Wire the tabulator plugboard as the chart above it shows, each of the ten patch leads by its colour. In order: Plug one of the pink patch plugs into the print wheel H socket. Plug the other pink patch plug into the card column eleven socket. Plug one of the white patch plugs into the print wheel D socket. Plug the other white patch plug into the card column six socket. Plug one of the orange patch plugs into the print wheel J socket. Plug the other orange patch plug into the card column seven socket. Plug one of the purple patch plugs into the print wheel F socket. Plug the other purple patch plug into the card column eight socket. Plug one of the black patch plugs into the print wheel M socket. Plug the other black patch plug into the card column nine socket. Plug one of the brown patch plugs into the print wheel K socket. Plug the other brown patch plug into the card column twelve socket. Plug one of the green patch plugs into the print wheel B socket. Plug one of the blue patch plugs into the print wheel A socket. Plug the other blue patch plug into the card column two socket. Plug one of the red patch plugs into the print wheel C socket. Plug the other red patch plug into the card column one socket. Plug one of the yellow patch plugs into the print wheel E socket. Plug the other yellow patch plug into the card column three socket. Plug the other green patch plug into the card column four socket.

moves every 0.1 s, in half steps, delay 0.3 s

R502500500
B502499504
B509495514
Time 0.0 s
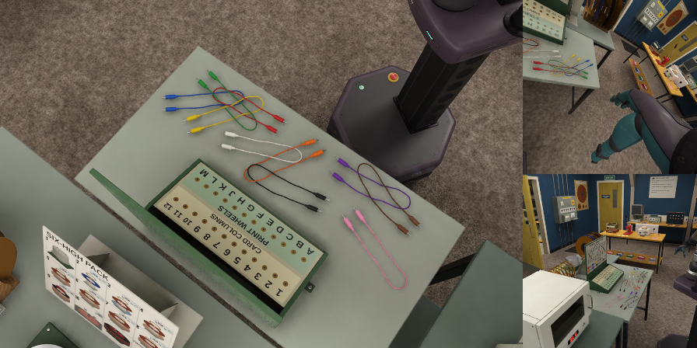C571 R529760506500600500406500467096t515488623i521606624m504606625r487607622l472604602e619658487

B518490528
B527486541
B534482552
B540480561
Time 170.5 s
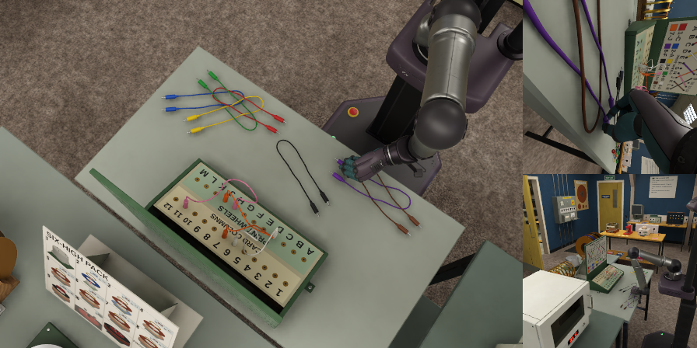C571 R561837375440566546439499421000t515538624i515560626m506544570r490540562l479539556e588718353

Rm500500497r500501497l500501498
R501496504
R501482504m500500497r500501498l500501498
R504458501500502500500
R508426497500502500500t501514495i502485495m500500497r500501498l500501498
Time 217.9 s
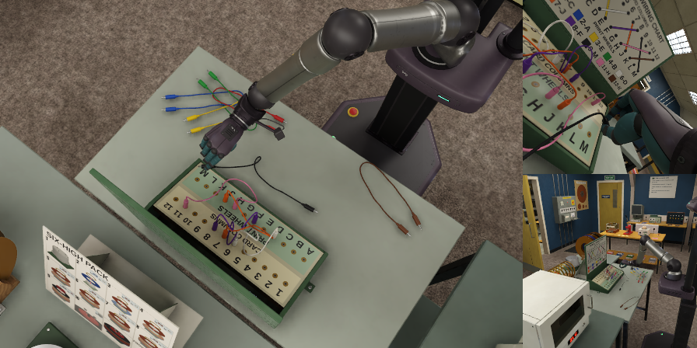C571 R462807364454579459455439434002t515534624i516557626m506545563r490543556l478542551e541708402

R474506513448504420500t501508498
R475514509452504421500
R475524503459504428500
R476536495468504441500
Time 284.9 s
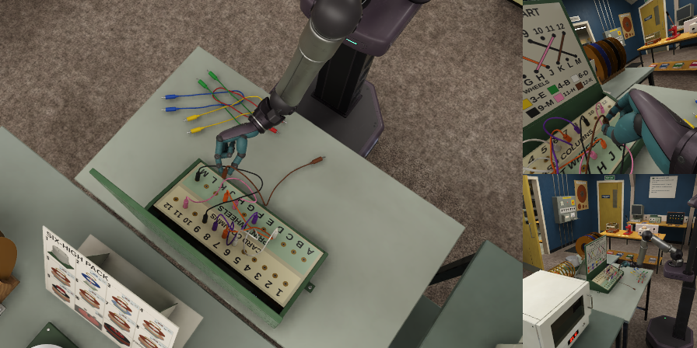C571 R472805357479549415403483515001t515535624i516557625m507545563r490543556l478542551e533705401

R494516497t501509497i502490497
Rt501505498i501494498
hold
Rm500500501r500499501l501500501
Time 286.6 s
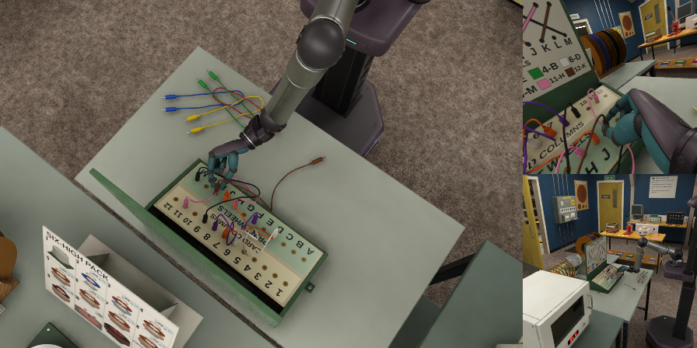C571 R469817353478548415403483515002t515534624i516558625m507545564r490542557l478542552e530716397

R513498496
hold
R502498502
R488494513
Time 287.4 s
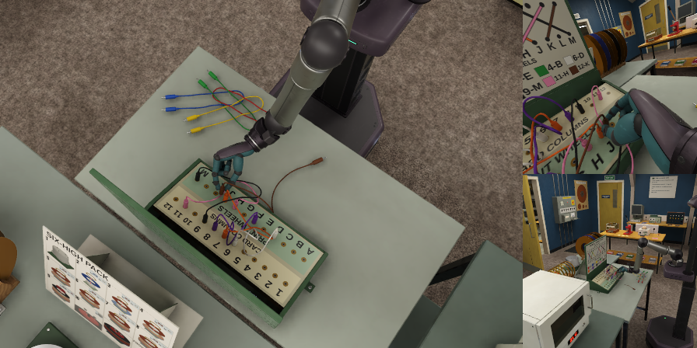C571 R471817352478548415403483515002t515534624i516558625m507545564r490542557l478542552e531715397

hold
hold
R499502504
R498504502
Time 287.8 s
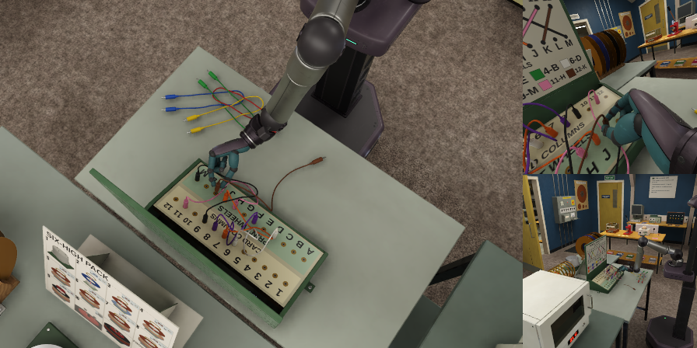C571 R469816354478548415403483515002t515534624i516558625m507545564r490542557l478542552e530714398

R498508502t501506499m500499501l500499501
R498510500r500500501
R498510500i501495499
R496510499m500500501
hold
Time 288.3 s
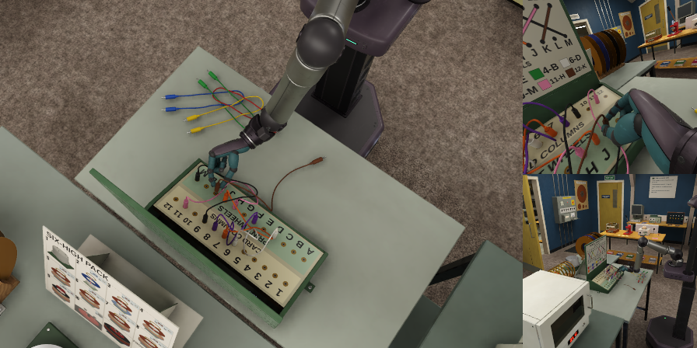C571 R469817353478548415403483515002t515534624i516557625m507544564r490542557l478541552e530716398

hold
Ri501493498
Rt500507498i501492497
Rt500509498i501491497m500501499r499500499l500501499
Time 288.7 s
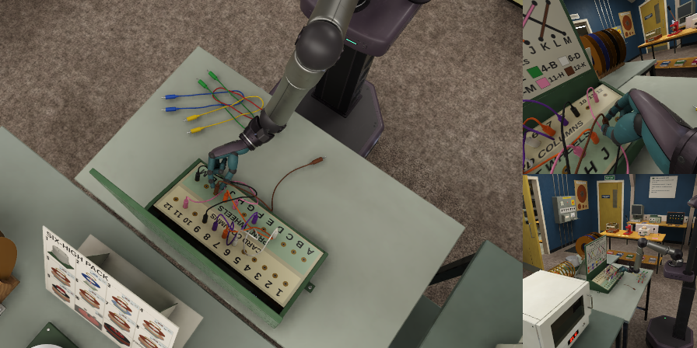C571 R468818353478548415403483515001t516535624i516558625m507544565r490542558l478541553e529717397

Rt500510497i501490497r499501498
Rt500511496i501489496m500501498
R500502500t500515495i502485495l501500499
R500502500500500498500i503485494
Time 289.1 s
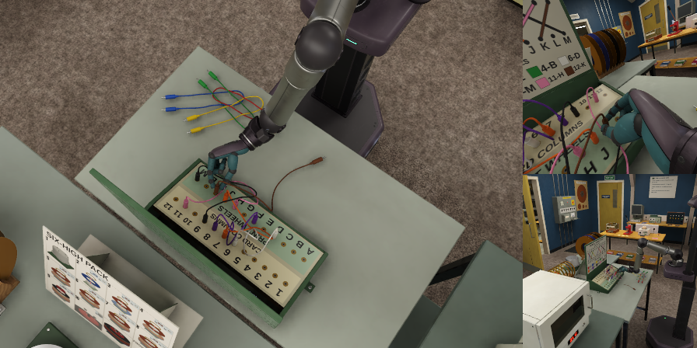C571 R468818353478548415403483515001t516535624i516557625m507545565r490542558l478541552e529717397

R500506500500500500500i503485494
R500508500502500502500t501515495
R500512500501502504500
R500512498501502506500
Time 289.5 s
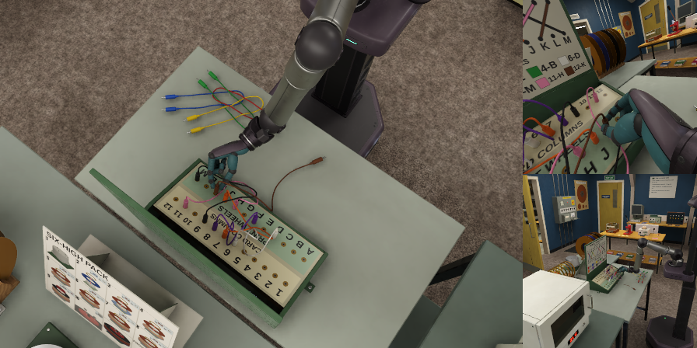C571 R468819353479548415403483515001t516535624i516557625m507545563r489543556l478542551e529717397

R500512498
hold
hold
hold
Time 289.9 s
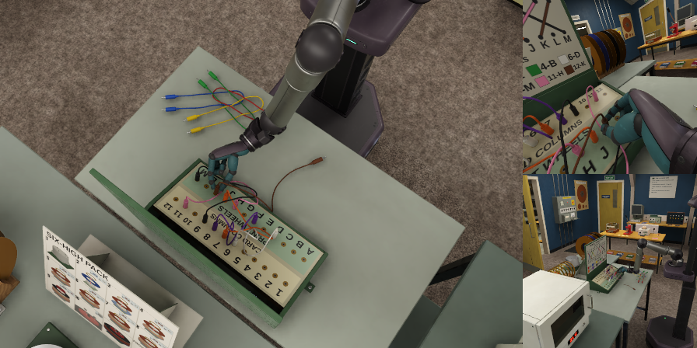C571 R468820353477548415403480516001t517535624i517556625m507545563r489543556l478542551e530719396

R498506500502502502500t500518493i502483493
R498508500t501522492i503480491
R498510500501502504500i503479491
R498514498501502504500
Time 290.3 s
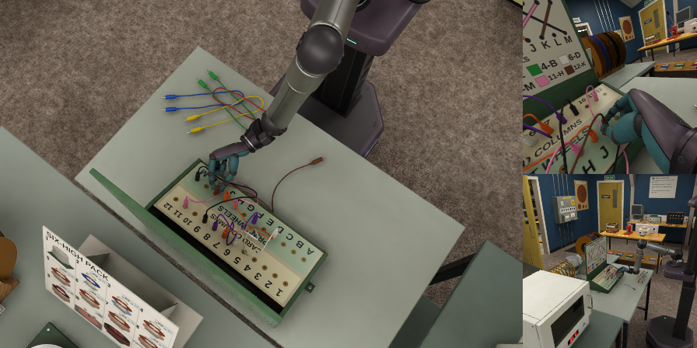C571 R468820353476548415403480516001t517535624i517556625m507545563r489543556l478542551e530720396

R498516498501502506500t500522491r500500499
R500520498501502506500
R500520498e512528489
R501520496501502504500e512526489
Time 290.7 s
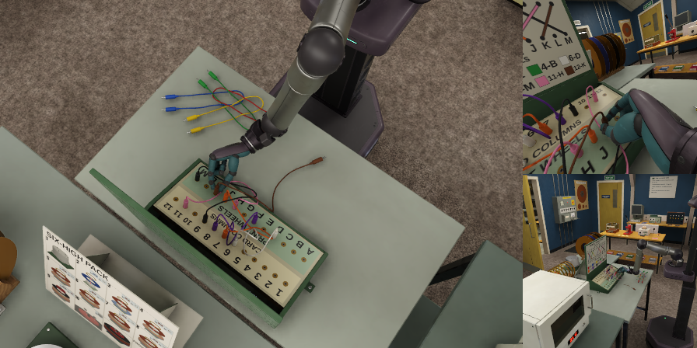C571 R468820353474547416404477517000t519536624i516557625m507545563r489543556l478542551e531722395

hold
hold
hold
hold
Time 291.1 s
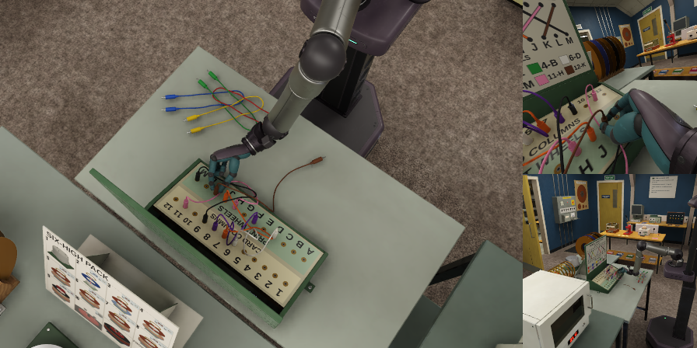C571 R468822352471546416405473518000t520537624i516557625m507545563r490543556l478542551e532725394

R498500500501496492500
R496490501502496486500
R496488501502496486500
Rt498521492
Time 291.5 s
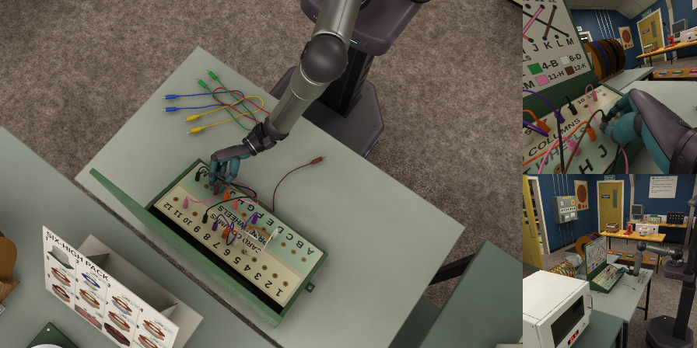C571 R468822353471546416405473518000t520537624i516557625m507545563r490543556l478542551e532724394

Rt499515495i503485494m499500502r500499502l500499501
Rt498503498i501498498m499499503r500499504l501498505
Rt497494500i499507500m499499509r501497507
Rt497493500i498508500m500499506r500498508l500499504
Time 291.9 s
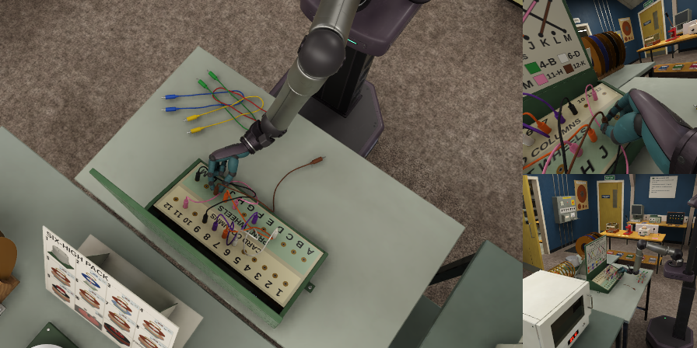C571 R468821352475549416404479516001t518535624i516557625m507545563r490543556l478541551e531721396

Rt498494501i498508501m500500503r500499505
Ri499503500m500500502r500500502l500500502
Rt500499500m500500502r500500501
Rt500501500i500499500m500500502r500500501l501500502
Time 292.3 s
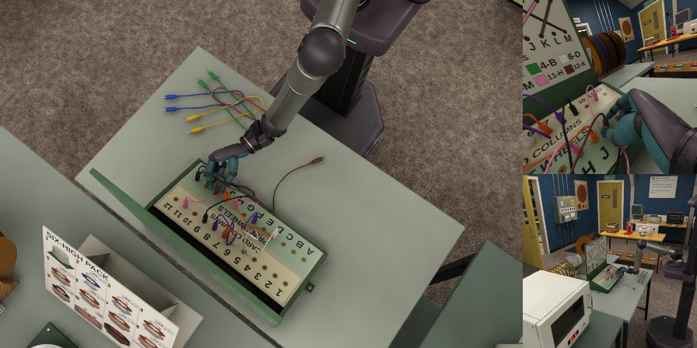C571 R467821352475548416404479516010t515529624i515564625m506544571r490540565l478539556e531720396

Rm500500502
Rl500500502
Rl500500501
Rm500500501
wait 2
R503490510
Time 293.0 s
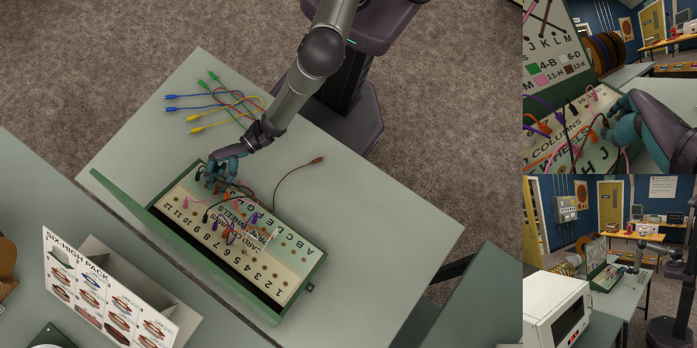C571 R467821352475548416404479516010t515529625i515565625m506543574r490540566l479539559e531720396

R509478521
R521456539502498500500
R533440553510496499500
R543430554533490498500
R548432549559482496500
R550442537577474496500
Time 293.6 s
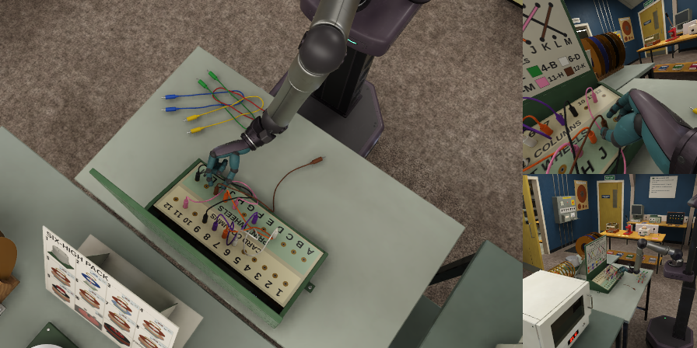C571 R469817356476549416404479516010t515529625i515565625m506544574r490540566l479539559e532714397

R550452531585468495500e579376569
R551462525590464494500e592402563
R554468521590466490500e613432547
R564476519593476484500
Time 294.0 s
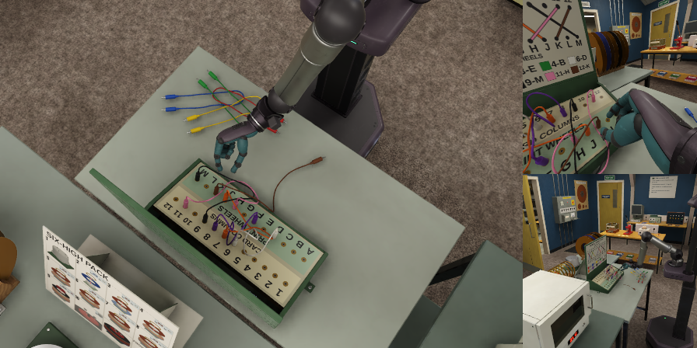C571 R477807364484574434402478499010t515529625i515565625m506544574r490540566l479539559e543692407

R574482518591488480500
R591488516586506473500
R601494516580524472500
R605504518570544475500
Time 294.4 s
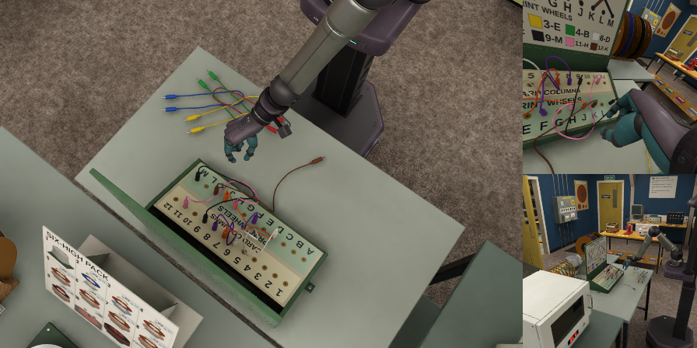C571 R487804369498597478404492474010t515529625i515565625m506544574r490540566l479539559e564685412

R604514520563562480500
R598526519556574485500
R591534516552582491500
R583542515547586492500
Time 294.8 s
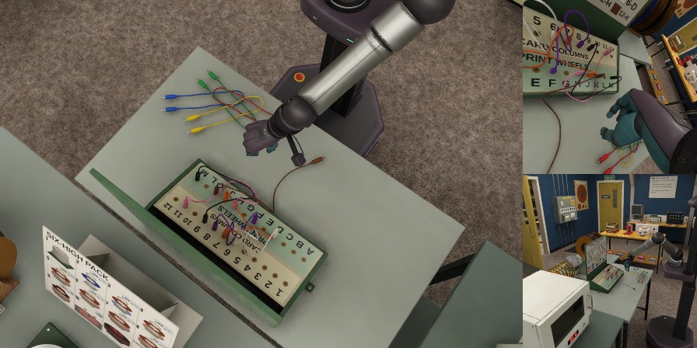C571 R504803373514597520402516489010t515529625i515565625m506544574r490540566l479539559e585699407

R575548514543590494500
R569554515541592495500
R565560515541592497500
R561570514539586497500
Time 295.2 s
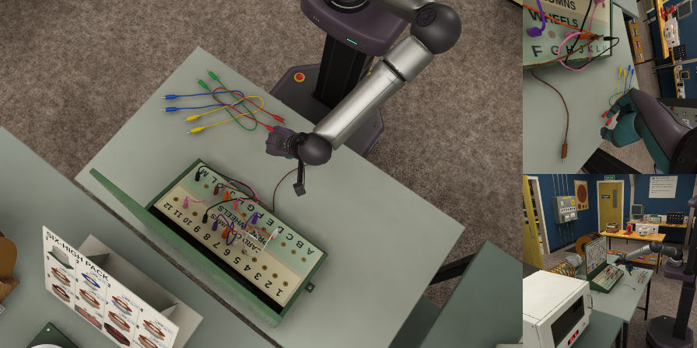C571 R519808375533587536409519537010t515529625i515565625m506544574r490540566l479539559e585714399

R559582512533578496500
R549590511525558495500e449586475
R537590509515536496500e466576483
R523574507506518497500
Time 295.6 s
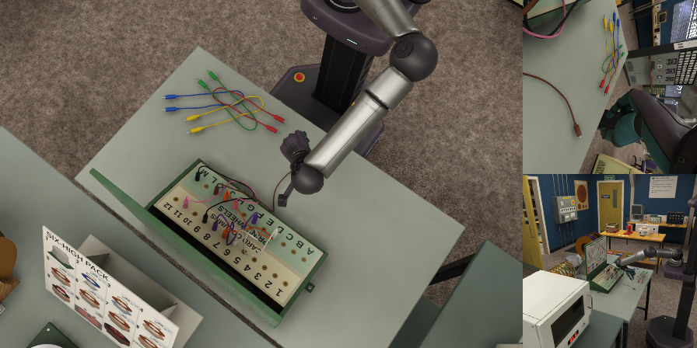C571 R531817377551579533439507579010t515529625i515565625m506544574r490540566l479539559e576728392

R511552506
R503528504500504500500
hold
R500504502
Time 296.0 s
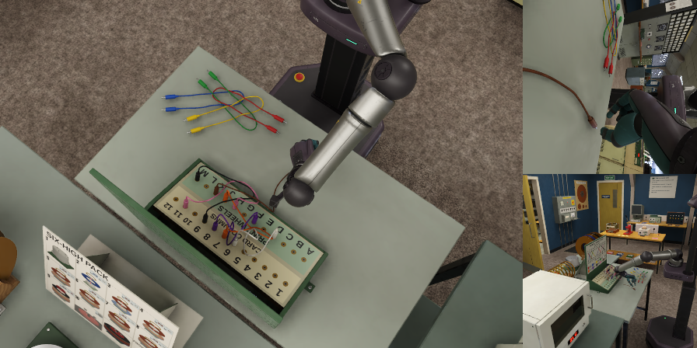C571 R537831377559575529456500590010t515529625i515565625m506544574r490540566l479539559e571738390

hold
hold
hold
R499510504
